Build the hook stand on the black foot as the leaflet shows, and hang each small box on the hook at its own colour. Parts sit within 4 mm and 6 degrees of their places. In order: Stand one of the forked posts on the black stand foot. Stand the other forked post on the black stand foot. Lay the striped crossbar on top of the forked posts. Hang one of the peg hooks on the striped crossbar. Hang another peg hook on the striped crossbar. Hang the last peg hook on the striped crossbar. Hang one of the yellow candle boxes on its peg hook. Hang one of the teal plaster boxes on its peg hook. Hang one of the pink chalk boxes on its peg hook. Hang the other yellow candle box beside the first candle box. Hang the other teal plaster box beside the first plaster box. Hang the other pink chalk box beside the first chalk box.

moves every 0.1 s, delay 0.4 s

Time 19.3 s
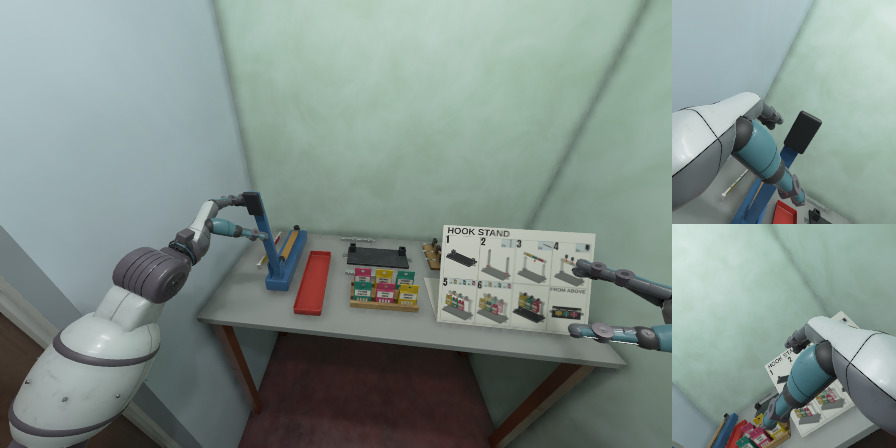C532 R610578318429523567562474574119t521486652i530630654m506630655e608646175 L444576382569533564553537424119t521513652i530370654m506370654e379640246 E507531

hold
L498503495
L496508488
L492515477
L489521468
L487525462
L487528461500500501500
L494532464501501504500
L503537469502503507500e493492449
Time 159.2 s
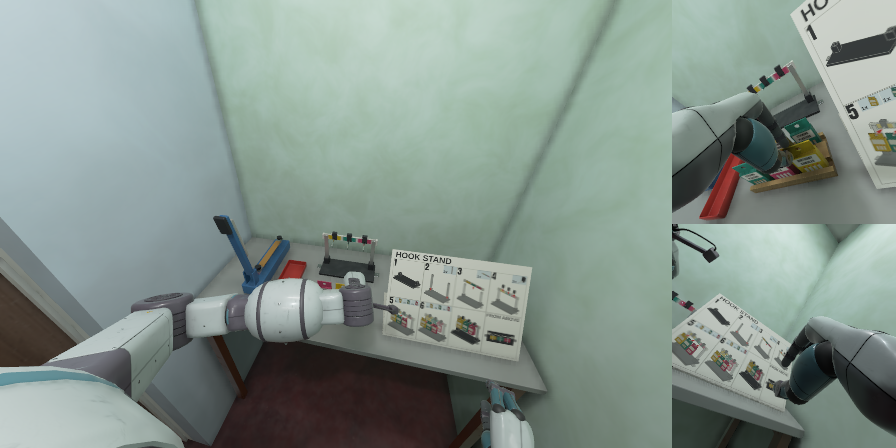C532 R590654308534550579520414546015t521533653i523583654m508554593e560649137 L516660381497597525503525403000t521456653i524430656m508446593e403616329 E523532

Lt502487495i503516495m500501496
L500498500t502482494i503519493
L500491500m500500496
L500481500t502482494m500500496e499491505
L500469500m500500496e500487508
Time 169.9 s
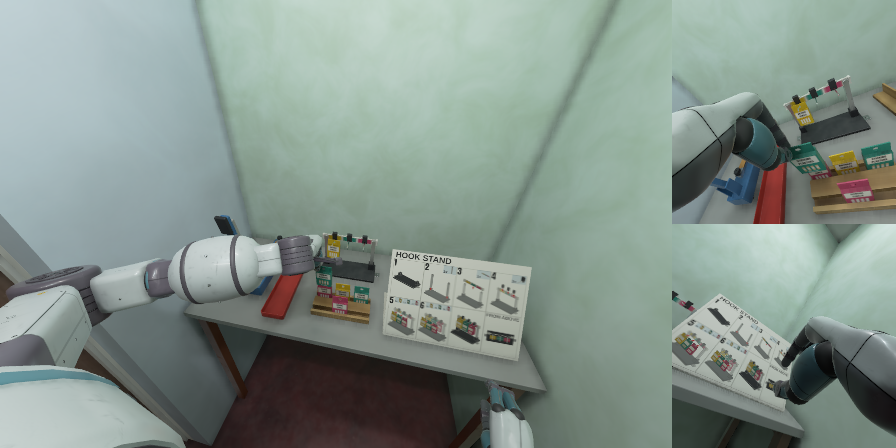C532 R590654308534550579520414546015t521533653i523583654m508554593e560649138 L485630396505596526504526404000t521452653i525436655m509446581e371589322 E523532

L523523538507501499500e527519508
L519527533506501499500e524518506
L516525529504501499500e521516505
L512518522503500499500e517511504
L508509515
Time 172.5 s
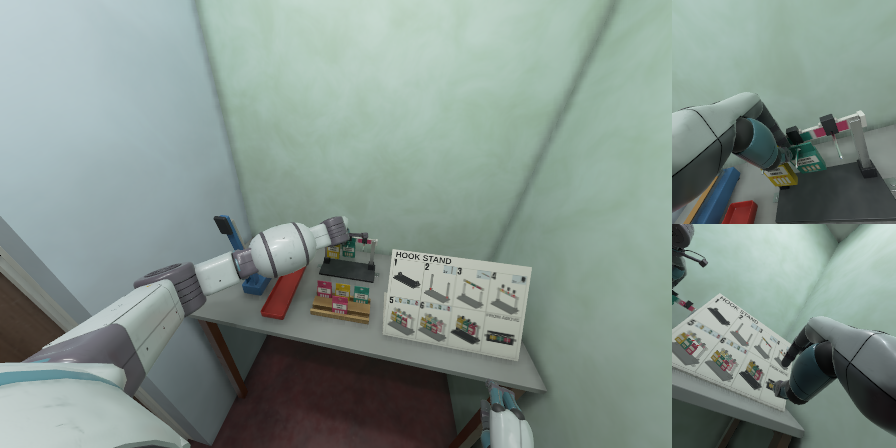C532 R590654308534550579520414546015t521533653i523583654m508554593e560649138 L507643444508594533505533406000t521452653i525436655m509444579e406602339 E523532

L500500500500500501500t501495499i501505499
L499500499499500501500t500500501i500499500
Lt500501500e499496502
L500499500
Lt500501499i500500499
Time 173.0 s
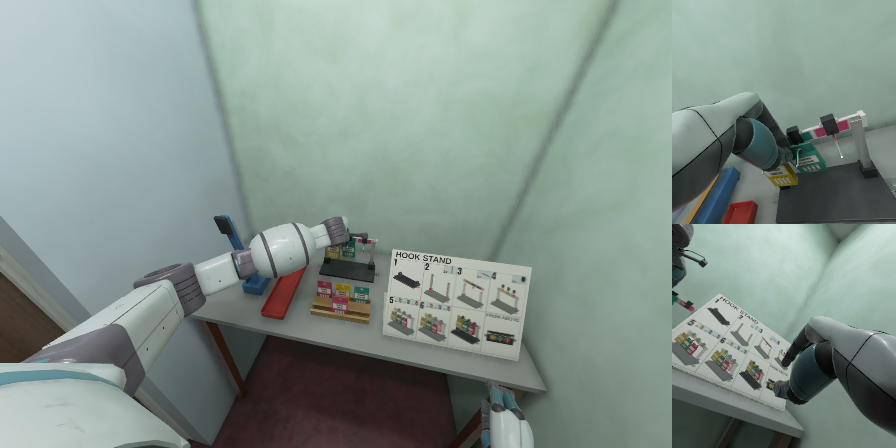C532 R590654308534550579520414546015t521533653i523583654m508554593e560649138 L507643444508594534505533406000t522452653i525435655m509444579e406602339 E523532

L501498500t500503500i499498500
L500495500t500506500i499492499m500501504
L500492500i499492500m500501507
L500489500t500502500i499495500m500501505
L500487500t501499500m500500508
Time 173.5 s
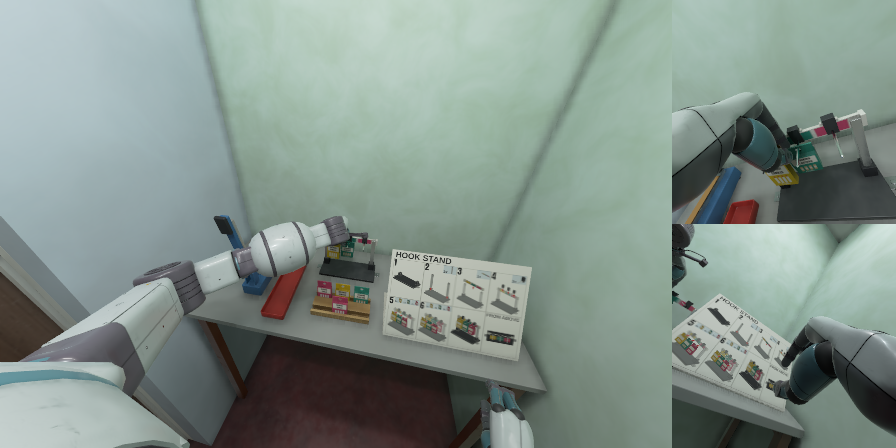C532 R590654308534550579520414546015t521533653i523583654m508554593e560649138 L507643444508594533504532406000t521455653i525433655m509444579e406601340 E523532

L500488500t500498500m500500507
L500491500m500500506
L500495500t500499500
L500497500m500500502
hold
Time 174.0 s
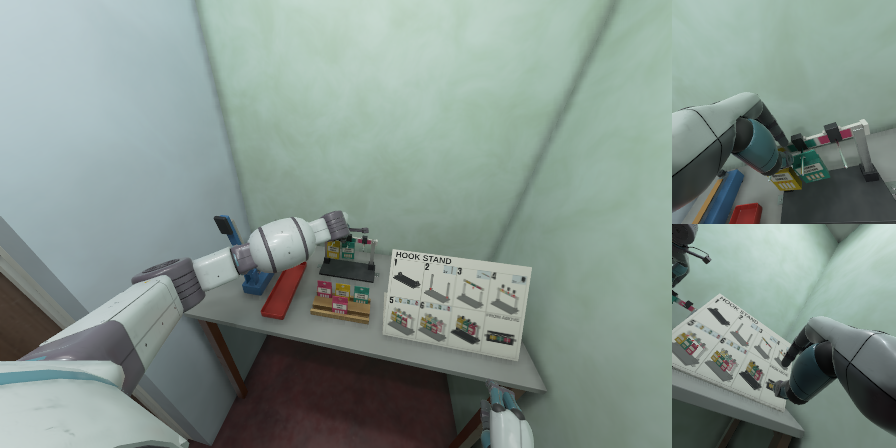C532 R590654308534550580520414546015t521533653i523583654m508554593e560649138 L507638444508594533504533406002t521459653i524426655m509446588e405600340 E523532

hold
hold
hold
hold
hold
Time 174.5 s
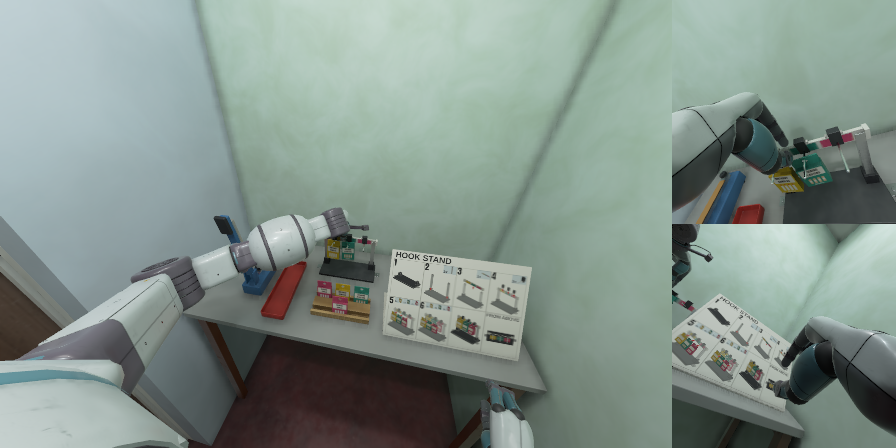C532 R590654308534550579520414546015t521533653i523583654m508554593e560649138 L507636444508594533504532406001t521457653i524426655m509446593e405599341 E523532

hold
hold
hold
hold
hold
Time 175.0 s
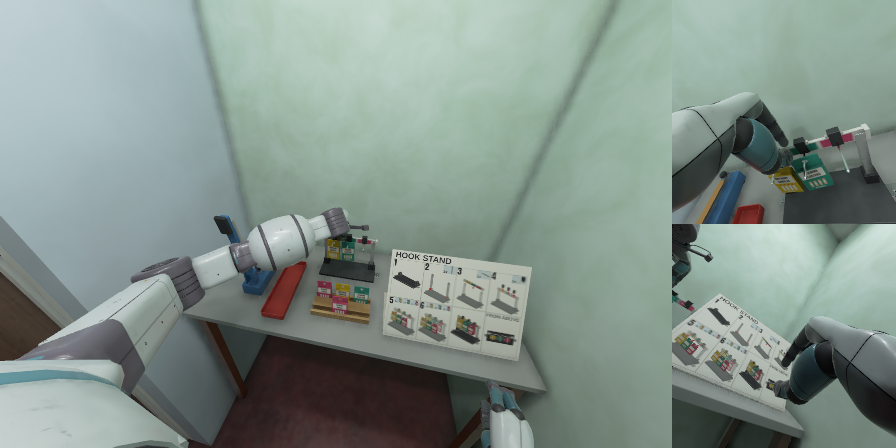C532 R590654308534550579520414546015t521533653i523583654m508554593e560649138 L507636444508594533504533406001t521457653i524426655m509446593e405599341 E523532

L500500499t500501500i500499500
L498500491t500504500i499496500
L496500480499500500500t500508500i499493500e488498496
L494500466498500500500e481498492
L492501456498500499500e476500488
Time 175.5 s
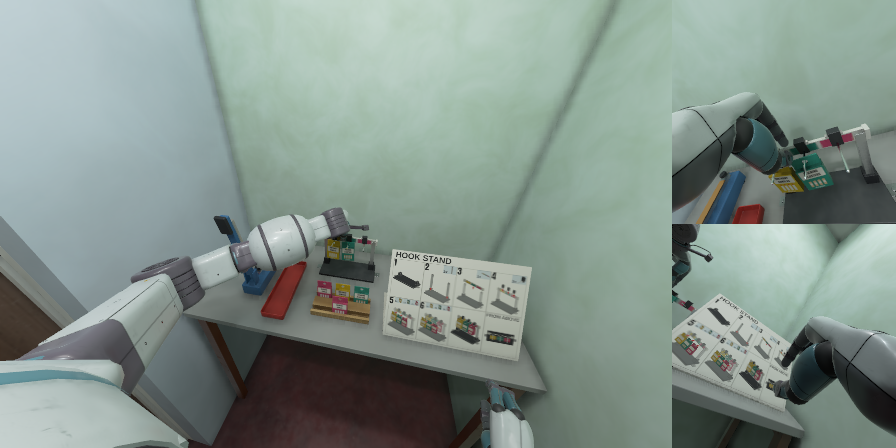C532 R590654308534550579520414546015t521533653i523583654m508554593e560649138 L507636444508594533504533406001t521457653i524426655m509446593e405599341 E523532

L491505449497500499500e475502485
L490510447496500499500i500499500e475502484
L491514448496500499500e477503484
L491518449496500499500e479504484
L491521451496500500500e481505484
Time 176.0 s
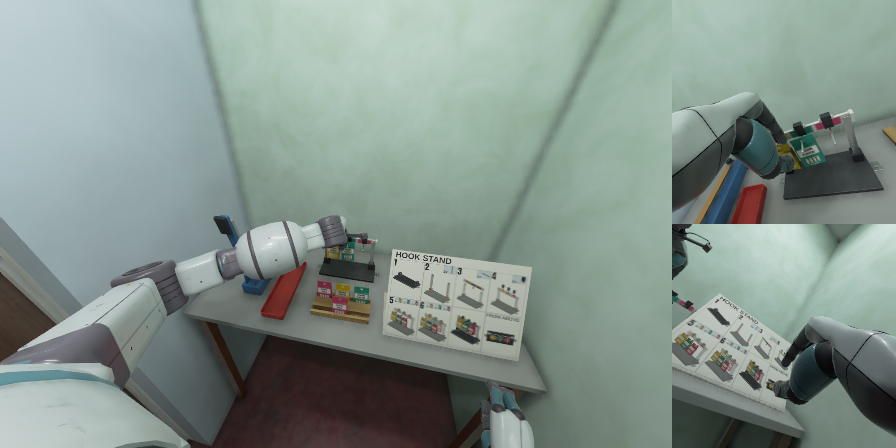C532 R590654308534550580520414546015t521533653i523583654m508554593e560649137 L504636428509595531505531405012t521465653i523419655m509446593e398599337 E523532

L492522453496500500500e483504484
L493523457497500499500e486505485
L494522463497500499500e488505487
L495520473e492505491
L497513484
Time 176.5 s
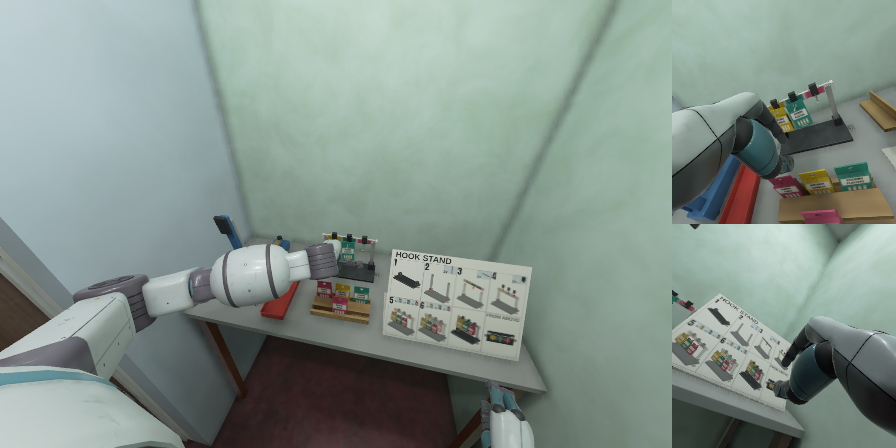C532 R590654308534550580520414546015t521533653i523583654m508554593e560649137 L500644400510596526505526403013t521465653i523419655m509446593e385601328 E523532

L499509492
hold
hold
L500500500
hold
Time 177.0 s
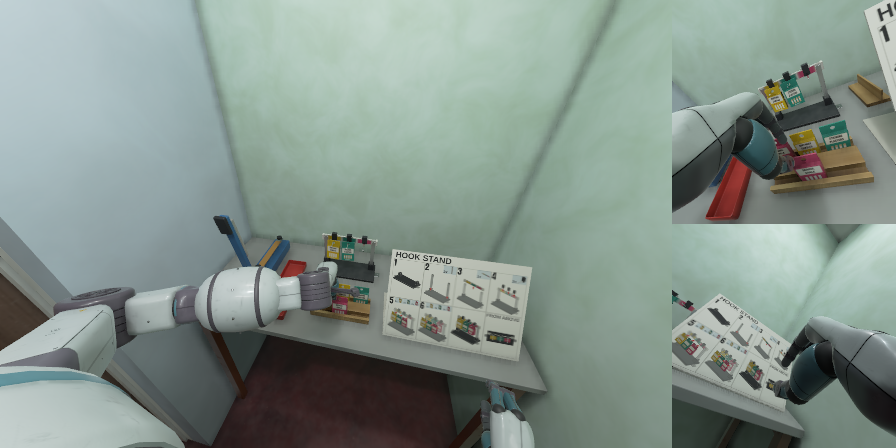C532 R590654308534550579520414546015t521533653i523583654m508554593e560649137 L497654385512597523505523403013t521465653i523419655m509446593e379603321 E523532

hold
L500505499t500497500i500504500
L500511499500499501500t500495500i500505500
L500513499i500505500
L501511500t500496500i501505500
L501508500t500496500i501505500
L500505499t500496500i501505500
Lt500496500i500505500
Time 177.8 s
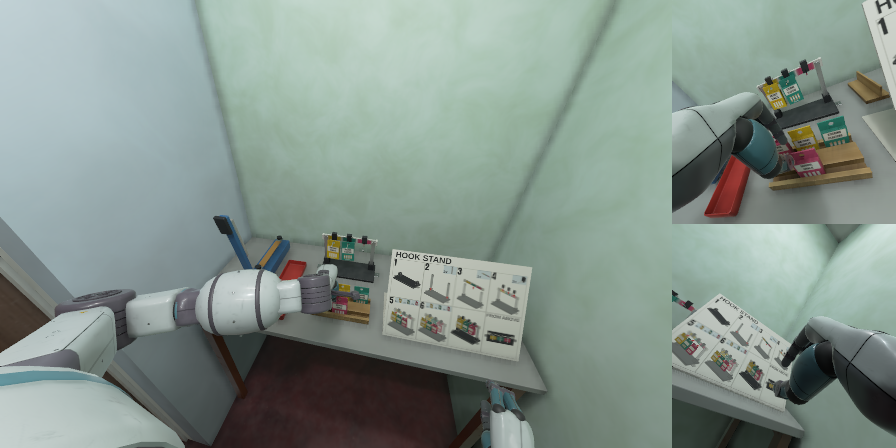C532 R590654308534550579520414546015t521533653i523583654m508554593e560649137 L497656384511597523506522403009t521463653i523422655m509446593e380605321 E523532

L500501500t500496500i500505500
Lt500496500i501506500
Lt500496500
Lt500496500
Lt500497499i500505498
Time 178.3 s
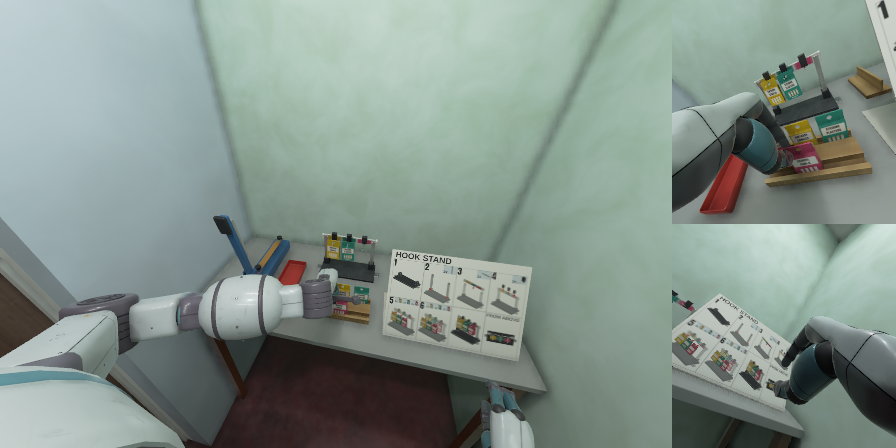C532 R590654308534550579520414546015t521533653i523583654m508554593e560649137 L497660384510597523506522403000t521457653i524429655m509446593e380606320 E523532

L500498500t501491497i502511496m500500497
L500491500t502485494i503517493m500501496
L499482500t502483494i503517494m500501496
L500471500i503517493m500500496e498488506
L500463500m500500496e499485509
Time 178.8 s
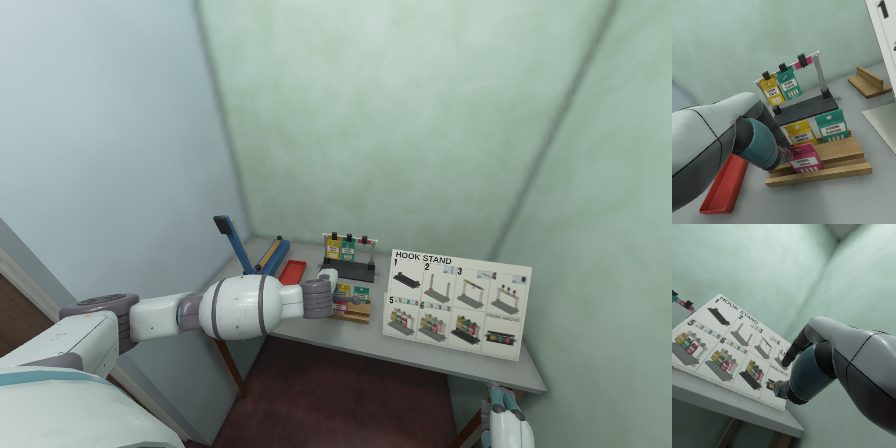C532 R590654308534550579520414546015t521533653i523583654m508554593e560649137 L497660384511597523506522403000t522453653i525434656m509446593e380606320 E523532

L501457502m500500496e500485510
L502458504m500500496e503487510
L507459513501500500500e508489513
L513466523502500500500i500516494m500500496e515494516
L519478533503501499500e521500516
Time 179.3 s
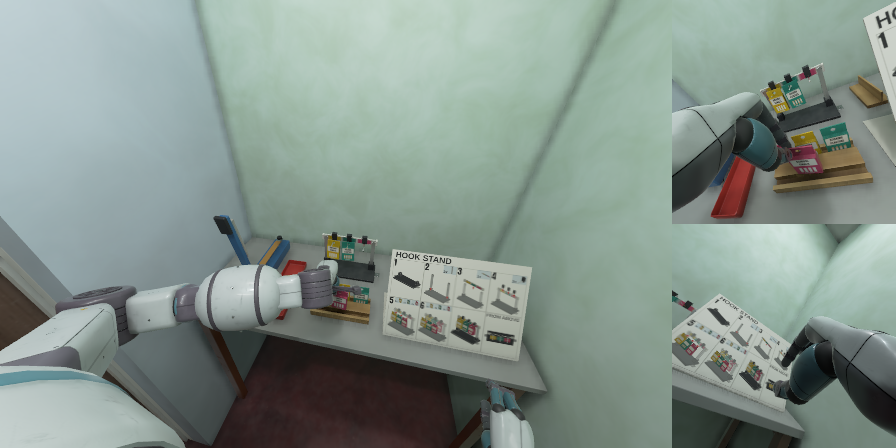C532 R590654308534550580520413546015t521533653i523583654m508554593e560649137 L497648384511597523506523403000t522452653i527436655m509446587e380602323 E523532

L523487541505501499500e524504515
L524497544505501499500t503483494m500499498e526506514
L524505544506501498500e526509512
L523516541506501498500e524512508
L521524537506501498500e523515505
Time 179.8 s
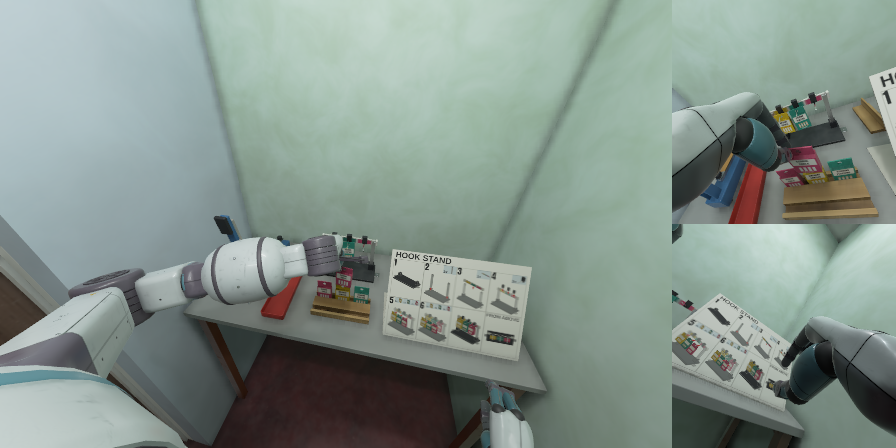C532 R590654308534550579520414546015t521533653i523583654m508554593e560649138 L503630394511596526506525403000t521452653i525436655m509446581e386598330 E523532

L519525533505501498500e521514502
L516525528504501499500e519512502
L511517522
L507512514502500499500
L503504508
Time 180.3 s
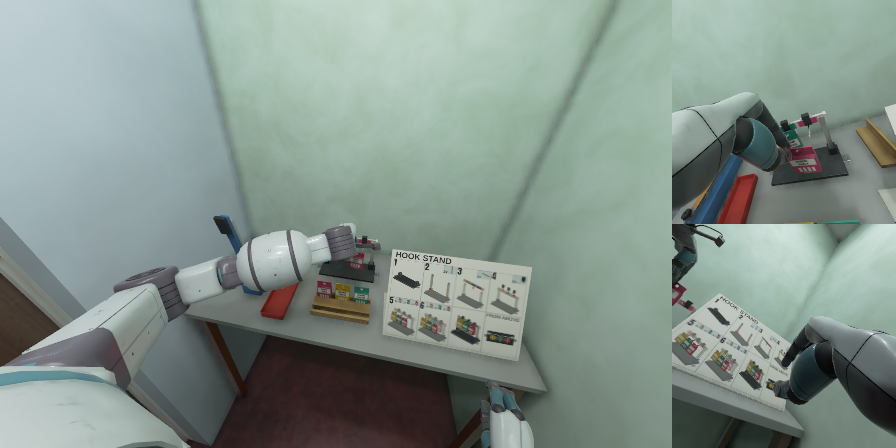C532 R590654308534550579520414546015t521533653i523583654m508554593e560649137 L514633415513594533505532405000t521452653i525436655m509445579e400603336 E523532

L501502503
hold
hold
hold
L501500502499499499500t505483494i503516494m500499499
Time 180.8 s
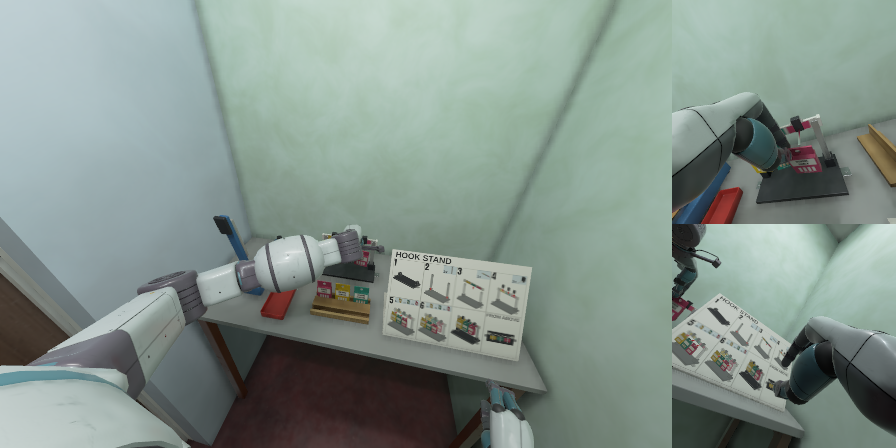C532 R590654308534550579520414546015t521533653i523583654m508554593e560649137 L521642427515592537504537407000t521452653i525436655m509445579e407607337 E523532

L501501504497497497500
L502501507495496496500
L502501509495496497500
L503500513496498498500
L503500516
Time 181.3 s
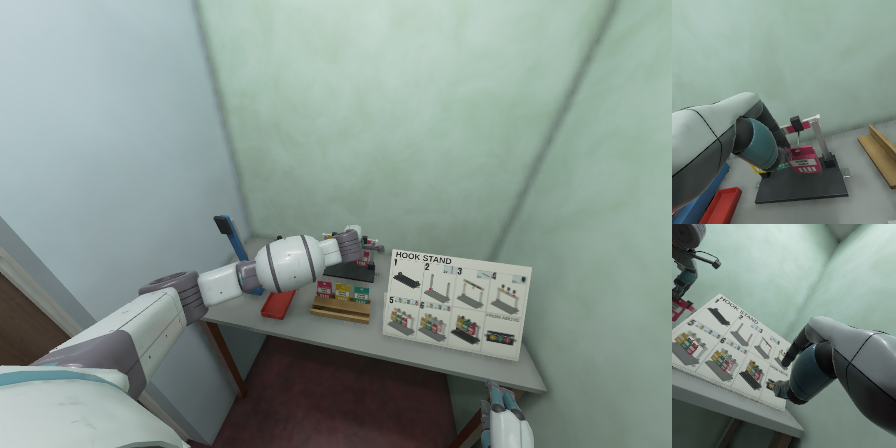C532 R590654308534550579520414546015t521533653i523583654m508554593e560649137 L521642428516592536506536407000t521452653i526436655m509445579e407607337 E523532

L504500517499500500500e510495507
L503500516499500500500
L503500513
L502501510
L501500506
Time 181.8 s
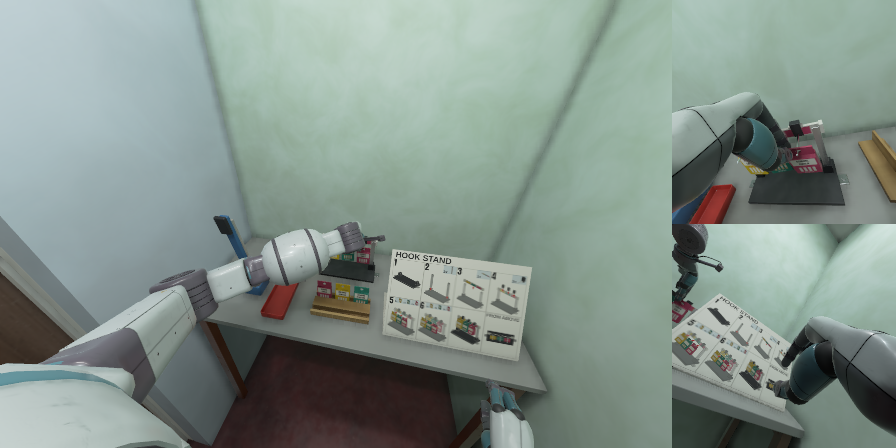C532 R590654308534550579520414546015t521533653i523583654m508554593e560649137 L522643434518594530511529405000t522452653i526436655m509444578e412607339 E523532

hold
L500500500
hold
hold
hold
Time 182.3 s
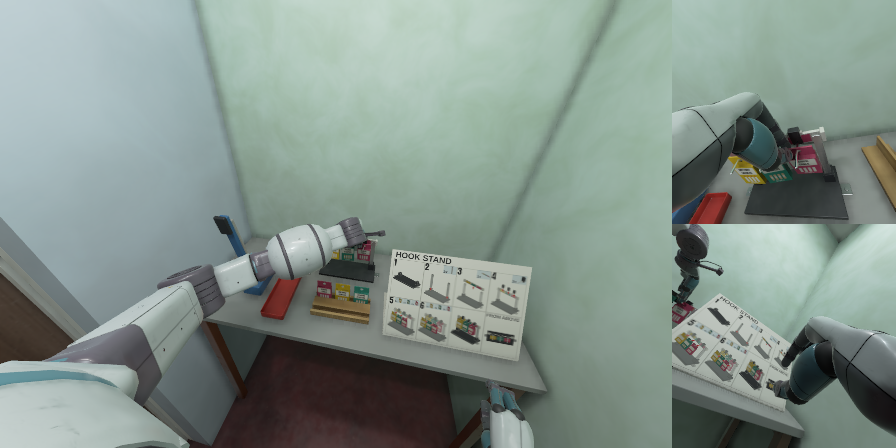C532 R590654308534550579520414546015t521533653i523583654m508554593e560649137 L524643440518594530511528405000t522452653i526436655m509444578e416606341 E523532

hold
Li502515494
L499500502499499501500t502492498i501507498
L499500504t500501500i500499500
L500500504
Li500499500
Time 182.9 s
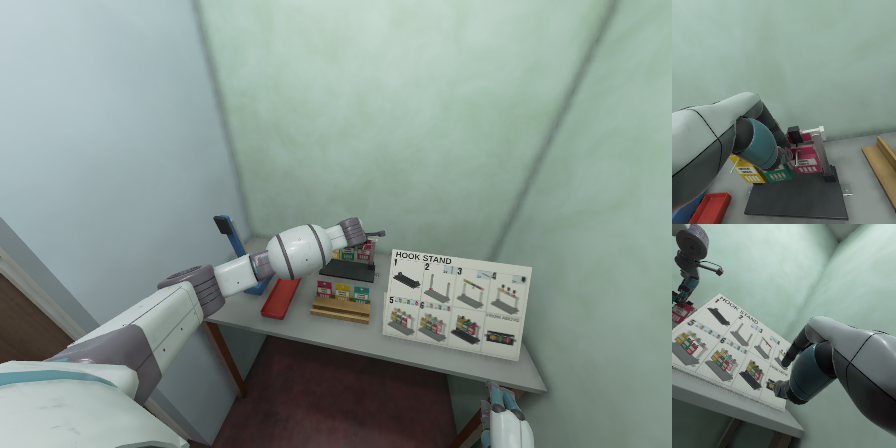C532 R590654308534550579520414546015t521533653i523583654m508554593e560649137 L524643440518594530511528405000t522452653i526436655m509444578e416606341 E523532

L500499500t501499499i500497500
L500498500t500500499i499495501
L500495500t501503499i499489500m500500502
L500493500t501503500i497481501m500501507
L500489500t500503500i498488499m500502509
